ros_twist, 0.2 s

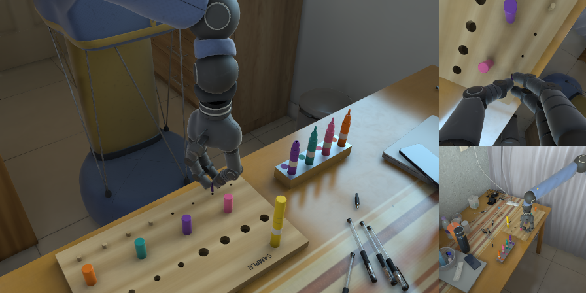R 814 -118 59, -4 1 -100, -89 -46 3, 0, tips 0 -9 176, 15 9 178, -15 6 177. Base. Camera 1369 -461 686, -65 42 -64, 54 84 0

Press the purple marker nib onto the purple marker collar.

twist: {linear: {x: 0.000, y: 0.000, z: 0.000}, angular: {x: 0.00, y: 0.00, z: 0.00}}
gripper: {position: 0.000}
thumb: {thumb_x: 0.000, thumb_y: 0.000, thumb_z: 0.000}
index: {index_x: 0.000, index_y: 0.000, index_z: 0.000}
middle: {middle_x: 0.000, middle_y: 0.000, middle_z: 0.000}
cmd_vel: {linear: {x: 0.000, y: 0.000}, angular: {z: 0.00}}
